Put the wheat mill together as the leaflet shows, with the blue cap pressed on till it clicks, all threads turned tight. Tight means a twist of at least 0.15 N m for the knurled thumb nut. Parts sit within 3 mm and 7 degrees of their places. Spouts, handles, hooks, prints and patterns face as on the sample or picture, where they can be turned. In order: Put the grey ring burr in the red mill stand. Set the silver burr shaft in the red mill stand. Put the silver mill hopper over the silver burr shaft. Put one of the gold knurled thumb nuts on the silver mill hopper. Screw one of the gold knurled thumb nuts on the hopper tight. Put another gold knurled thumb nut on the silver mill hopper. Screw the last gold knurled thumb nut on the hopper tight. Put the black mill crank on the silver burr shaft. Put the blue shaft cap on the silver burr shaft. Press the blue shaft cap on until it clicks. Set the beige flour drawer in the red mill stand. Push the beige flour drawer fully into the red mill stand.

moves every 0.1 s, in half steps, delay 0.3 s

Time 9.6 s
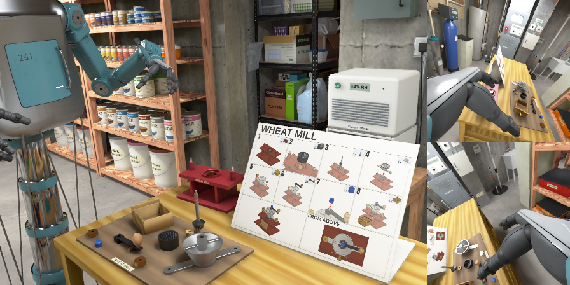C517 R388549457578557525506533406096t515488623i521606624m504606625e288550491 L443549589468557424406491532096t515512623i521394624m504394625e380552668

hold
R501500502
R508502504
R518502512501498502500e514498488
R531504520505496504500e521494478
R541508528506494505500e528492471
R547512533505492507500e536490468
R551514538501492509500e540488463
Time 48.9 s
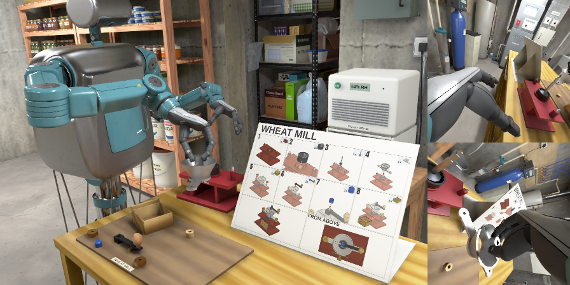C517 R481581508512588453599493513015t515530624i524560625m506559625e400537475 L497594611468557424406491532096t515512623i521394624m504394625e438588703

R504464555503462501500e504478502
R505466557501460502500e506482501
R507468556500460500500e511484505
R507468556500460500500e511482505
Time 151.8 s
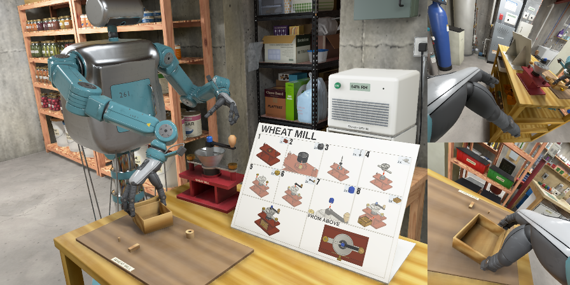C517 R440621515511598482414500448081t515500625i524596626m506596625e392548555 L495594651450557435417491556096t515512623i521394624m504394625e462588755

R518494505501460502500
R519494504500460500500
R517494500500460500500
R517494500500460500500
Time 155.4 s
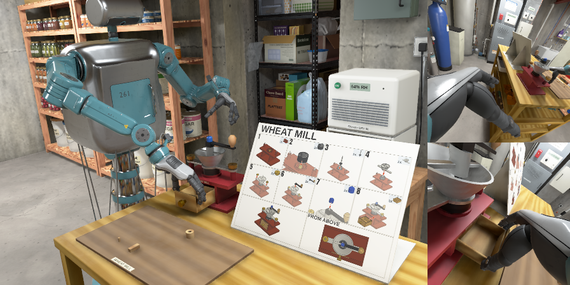C517 R471622530514598516578500437081t515500625i523596626m506596625e382541550 L495594651450557435417491556096t515512623i521394624m504394625e462587755

R518502522e517498507
R510504515
R505502507t500520500i500490501
hold
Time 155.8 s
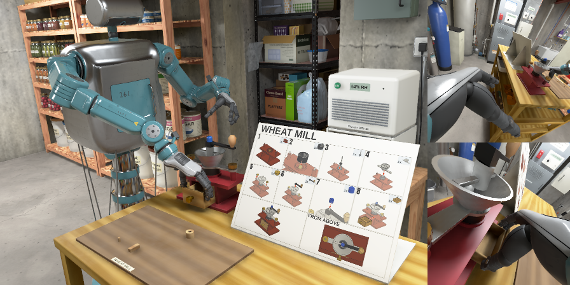C517 R475622536514598517578500437081t515500625i523596626m506596625e386541551 L495594651450557435417491556096t515512623i521394624m504394625e462587755

hold
R500500500t500515501i500493501m500492500
Rt500505500i500498500m500497500
Rt500499500i500501500m500501500
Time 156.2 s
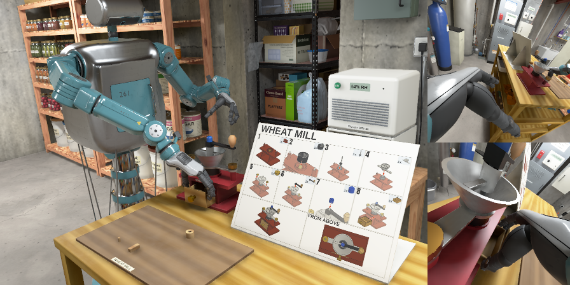C517 R476623537514598516578500437081t515500625i524595626m507596625e387541552 L495594651450557435417491556096t515512623i521394624m504394625e462587755

Rt500499500i500501500
Rt500499500i500502500m500502500
Rt500499500i500502500m500503500
Rt500495500i500504500m500505500
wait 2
Rt501499500
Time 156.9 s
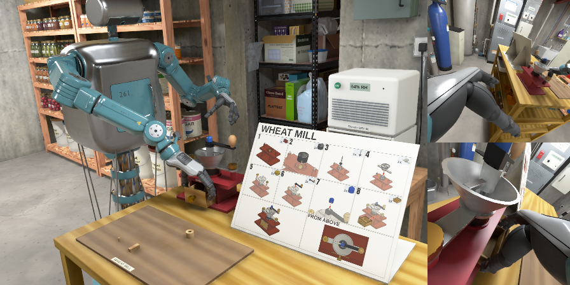C517 R476623537514598516578500437088t515497624i524599626m507599625e387541552 L495594651450557435417491556096t515512623i521394624m504394625e462587755

R500498500
R499488498i500501500
R497476495
R485468493
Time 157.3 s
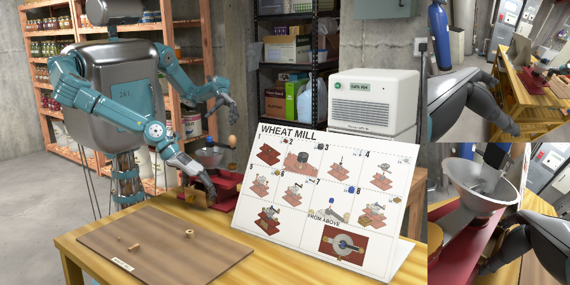C517 R476623537514598516578500437095t515492624i524602626m507602625e387541552 L495594651450557435417491556096t515512623i521394624m504394625e462587755

R472468490
R447480486
R425498483
R417510482
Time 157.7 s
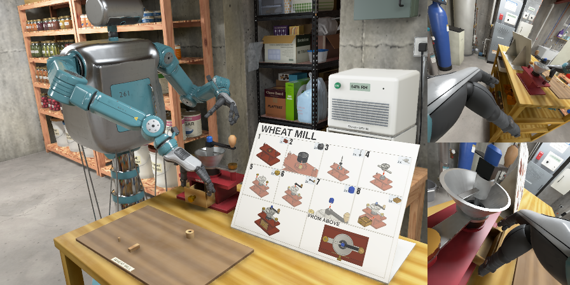C517 R473617536514598516578499437096t516492624i524603625m507602625e382537549 L495594651450557435417491556096t515512623i521394624m504394625e462587755

R424516485e435496487
R447530490
R474542498
R500538510
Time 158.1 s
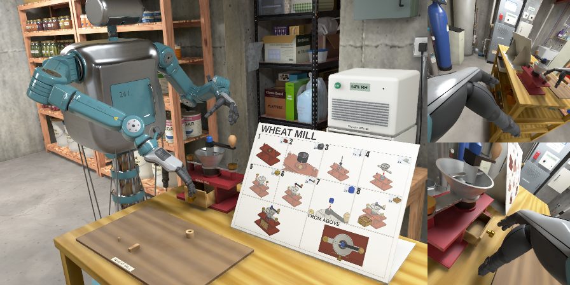C517 R457618532514598516578499437096t516492624i524603625m507603625e368536546 L495594651450557435417491556096t515512623i521394624m504394625e462587755

R515520519
R521506524
R520502525
R522500528
